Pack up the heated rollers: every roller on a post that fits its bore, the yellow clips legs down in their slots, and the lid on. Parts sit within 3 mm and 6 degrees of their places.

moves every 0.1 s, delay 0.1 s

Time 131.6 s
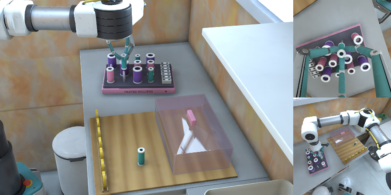C536 R476676568500600500433500574016t500484699i512506699m487507699e475597479

R497510500
R498511500
R498513500
R498516500
R498522500
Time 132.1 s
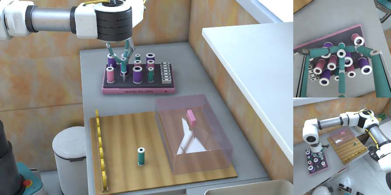C536 R476680568499600500433500574016t500484699i512506699m487507699e475599479

R498526500t500508498i492494497m508493497
R498526500
R498521501i491493496m509493496
R498513500t500509497
hold
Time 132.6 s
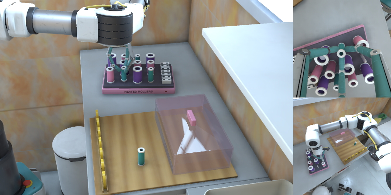C536 R476690568499600500433500575016t500484699i512506699m487507699e475603480

hold
hold
R499499500t500506498i493495497m507495497
Rt500502499i498498499m502498499
Rt500499500i501500500m499500500
Rt500499500i501501500m499501500
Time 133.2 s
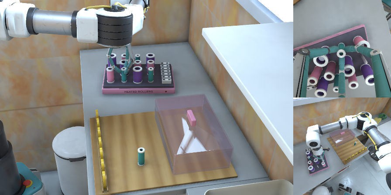C536 R476691568500600500433500574018t500483699i513506699m486507699e475603480

Rt500498500i502501500m498501500
Rt500498500i502501500m498501500
Rt500497500i503501500m497501500
Ri504503500m497502500
hold
Rm499502500
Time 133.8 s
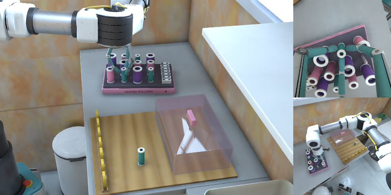C536 R476691568500600500433500574026t500480699i516508699m483509699e475603480

R498496500i501501500
R498485499
R499473495t500499500
R503467479
R506470461
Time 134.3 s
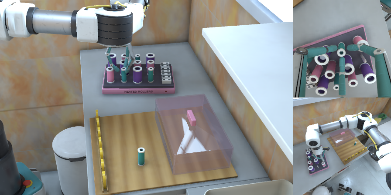C536 R476688567500600500433500574029t500479699i518510699m482511699e475602479

R509482443
R510493434
R511502430499500500500
R511506429
R511507428
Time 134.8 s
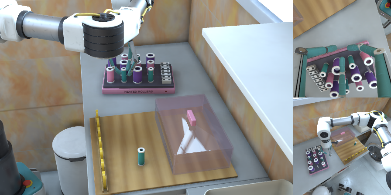C536 R480681546500600500433499574030t500478699i518510699m482511699e470601458

R511507428
R511507428
R510507428
R511507428
R511507428
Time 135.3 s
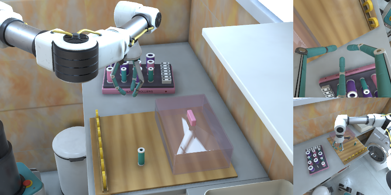C536 R485685516500600500433500574030t500478699i518510699m482511699e455602433

R511507428
R511507428
R511506428
R511507428
R511506430
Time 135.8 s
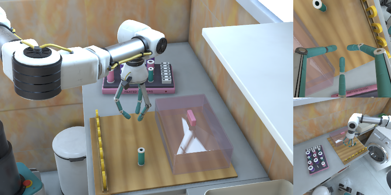C536 R490688487500600500433500574030t500478699i518510699m482511699e438601416

R510506432e465513478
R509505443e471516483
R506504456
R503503474
R501501487
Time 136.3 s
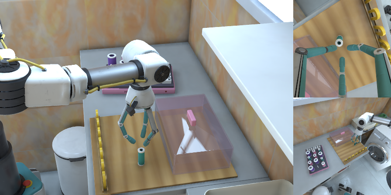C536 R495691461500600500433500574030t500478699i518510699m482511699e425604408

hold
hold
hold
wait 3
R499498502
hold
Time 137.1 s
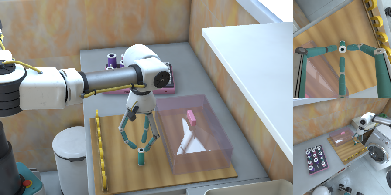C536 R496692457500600500433500574030t500478699i518510699m482511699e423604407

hold
hold
R499499501
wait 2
R499506501t500497500i503502500m497501500
R499514501501499500500
R498519500
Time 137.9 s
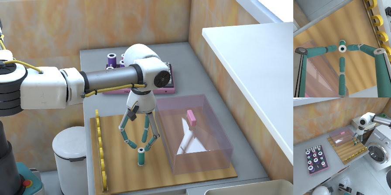C536 R496692458500600500433500574031t500478699i519511699m481511699e424604407

R498519500
R498513500
hold
hold
hold
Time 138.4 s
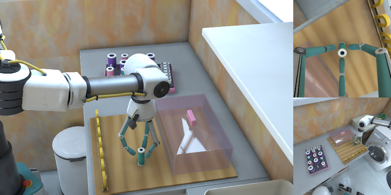C536 R496699458500600500433499574036t500475699i521512699m479512699e425604408

hold
Rt500504500i496498500m504498500
hold
Ri496498500
Rt500504500i496498500m504498500
Ri496498500
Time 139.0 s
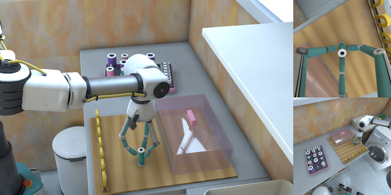C536 R496699458500600500433499574028t500479699i517510699m483510699e425604408

Rt500503500i496498500m504498500
Rt500503500i496498500m504498500
Rt500503500i496498500
Rt500504500i500499500m500500501
Rt500502499i496497498m504498498
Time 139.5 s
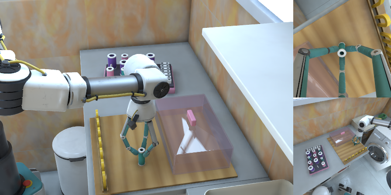C536 R496699458500600500433499574019t500484699i513508700m487508700e425604408

Rt500506498i490494496m510494496
Rt500509497i485491494m515491494
R498493502i486492495m513492495
R497481506i488493495e499502499
R494472517e500502502
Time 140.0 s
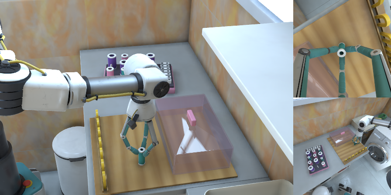C536 R496698458500600500433499574016t500484699i511507699m488507699e425604408

R490468534e508501505
R486472549t500510497e517499510
R484478561e525499514
R482484566
R481486567500500500500
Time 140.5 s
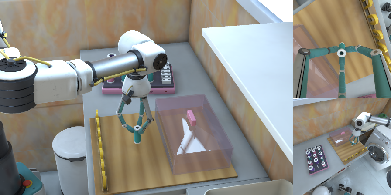C536 R491688475500600500433500574016t500484699i511507699m488507699e428604410

R480487567
R480487568
R480488568i489492496
R480488568
R480488568
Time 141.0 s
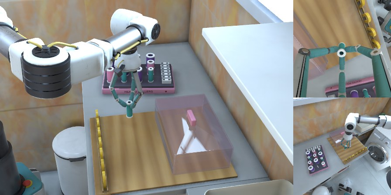C536 R484683502500600500433500574016t500484699i512507699m488507699e444603421

R480488568
R480487568
R480487568e537495551
R480487567e534493556
R480487567e531491558
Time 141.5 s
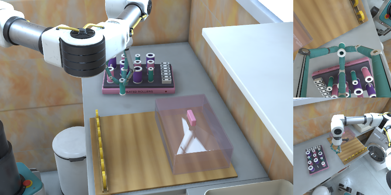C536 R476678530500600500433500574016t500484699i512507699m488507699e461602441

R480487567
R480488567
R480487567
R480487567
R480489567i489492495m511492495
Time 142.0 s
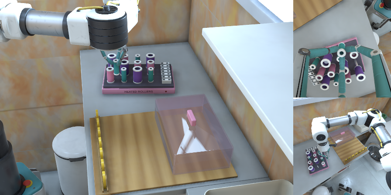C536 R469674558500600500433500574016t500484699i512507699m488507699e473598467

R481492566
R483499556e505498553
R488509538e501501536
R492514521
R496510508
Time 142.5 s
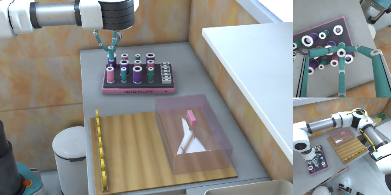C536 R463673581500600500433500574016t500484699i512507699m488506699e476597492

hold
hold
hold
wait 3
R498499499
hold
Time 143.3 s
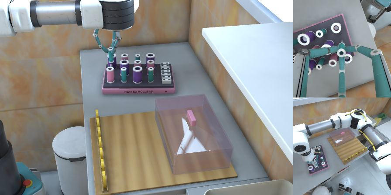C536 R462676582500600500433500574016t500484699i512507699m488506699e476598494

hold
hold
R498503499t500511496i490491496m511493496
R497506498
R497509498
R498510499
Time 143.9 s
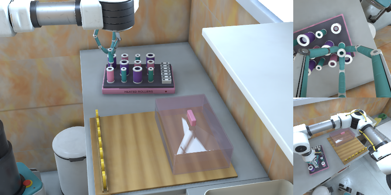C536 R462677581500600500433500574016t500484699i512506699m488507699e476598494

R498513500
R498517501
R498522501
R498526501
R498525501
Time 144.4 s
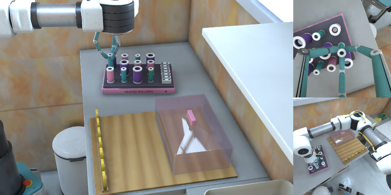C536 R462683581500600500433500574016t500484698i512506699m488507699e476601494

R498521501
R498512500
R498506500
hold
hold
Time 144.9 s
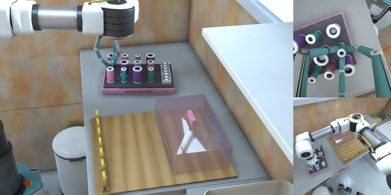C536 R462691581500600500433500574016t500484698i512506699m488507699e476604495

hold
Rt500505498i494496498m505496498
Rt500501500i500500501m500500501
Rt500499500i501500500m499501500
Rt500499500i502501500m499501500
Rt500498500i502501499m499501499
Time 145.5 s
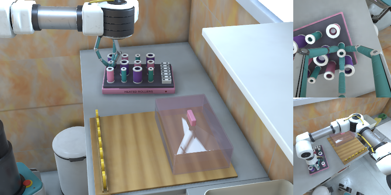C536 R462691581500600500433500574019t500482699i513507700m486507699e476604495

Rt500498500i503501500m498501500
Rt500497500m498501500
Rt500498500i504502500m497502500
Rm497502500
Ri503502500
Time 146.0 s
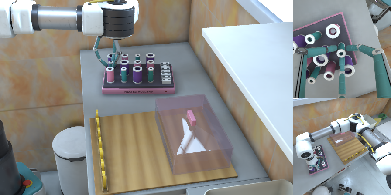C536 R462691581500600500433500574026t500479699i517509699m484509699e476604495

R499492499t500500501
R499480498
R498472487i500501500m499501500
R496472469
R494481451t500499500
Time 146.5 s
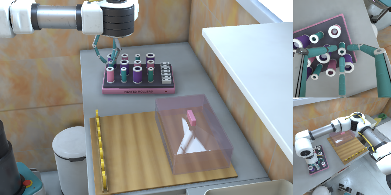C536 R462686579500600501433500574030t500479700i519510699m482511699e476603493

R493493440500501500500
R493503434e489500436
R492509432499501500500e485501432
R492511432499501500500
R492511432
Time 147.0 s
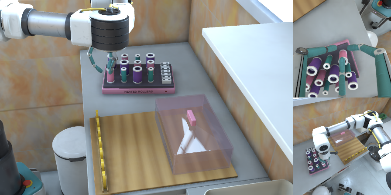C536 R460685554500600501433500575031t500478700i519511699m481511699e473601470

R492511432499501500500
R492511432
R492512432499501500500
R492511433
R493510441499501500500
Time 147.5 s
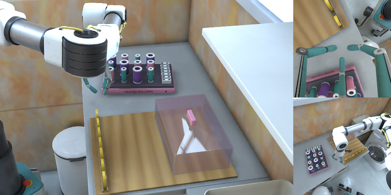C536 R457690526500600500434500575031t500478700i519511699m481511699e461603442

R494509453
R495507469
R497504483
hold
hold
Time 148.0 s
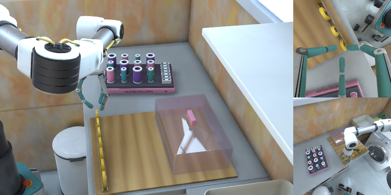C536 R456693510500600500435500576031t500478700i519511699m481511699e448603425

hold
hold
R499505501t500501500
R499512501t500505499i495497499m505497499
R499517502501500501500t500503500i499499500m501499500
R499517501t500502500i498499500m502499500
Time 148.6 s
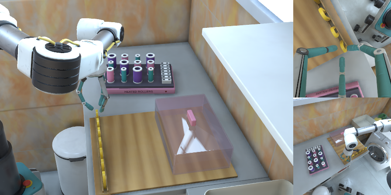C536 R456696510500600500435500576026t500481699i517510699m483510699e448603425

R499512501t500505498i494496498m506497498
R498506500t500502500i499499500m501500500
Rt500505499i494497499m505497499
R498499500t500497502i503502502m497501502
Rt500497501
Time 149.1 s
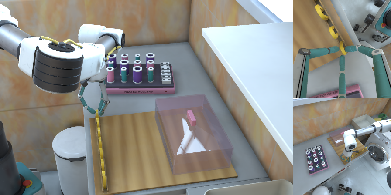C536 R456700511499600500435499576016t500485699i512507698m487508698e449603426

Rm497502501
hold
hold
Rt500506500i495497500m504498500
hold
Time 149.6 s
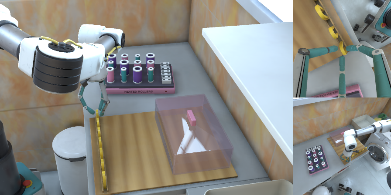C536 R456700511499600500435499576023t500482700i515509700m484509699e449603425

Rt500506500i495497500
Rt500506500i495497500m504498500
Rt500506499i499499499m504498500
Rt500501499m504497500
Rt500504498i492495497m504498498
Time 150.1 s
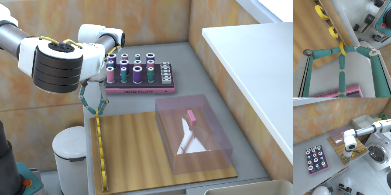C536 R456700511499600500435499576010t500491700i512507700m490506700e449603425

Ri490494497
R499492500m502501498
R499480500i493496498m503501499
R500464503500499499500
R503450507500497499500i494495497
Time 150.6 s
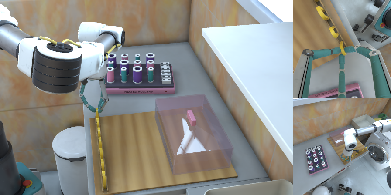C536 R456696511499600501435499576008t500491699i510507700m490505698e448603425

R510448517501492500500
R520457530501486500500
R529470542502481500500
R534481549502478500500i493494498m503502500
R536488552503476499500e532497542
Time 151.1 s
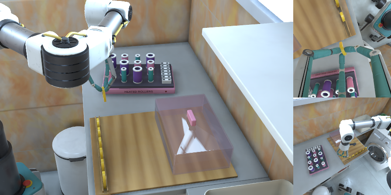C536 R463680521500600502423498564008t500491699i511506700m491505698e453602430

R537491552503476499500e530495542
R537492553503475498500e527494543
R537492552503475498500
R537492553504475498500
R537492553504476498500
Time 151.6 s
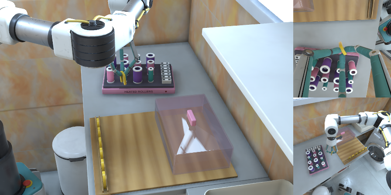C536 R479676543499600506406497534008t500491699i511506700m491506699e466600449

R536492552504476497500
R536492552504476497500
R536492552503476497500e514497549
R537493552503476497500
R537492553504476496500
